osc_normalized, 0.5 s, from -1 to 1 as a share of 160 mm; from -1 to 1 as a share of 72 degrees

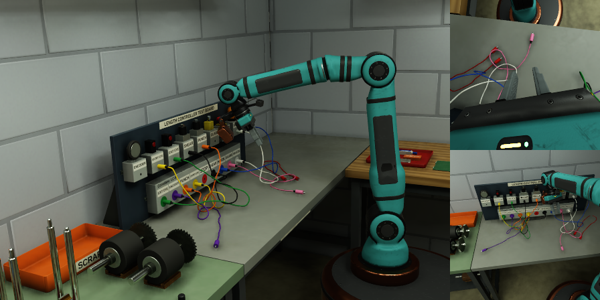R 485 232 203, -40 -27 -88, -56 83 0, 32. Camera -695 1761 668, 64 -72 -25, -75 -65 -5

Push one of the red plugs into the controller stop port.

[-0.041, -0.492, -0.046, -0.005, 0.010, -0.608, 0.43]
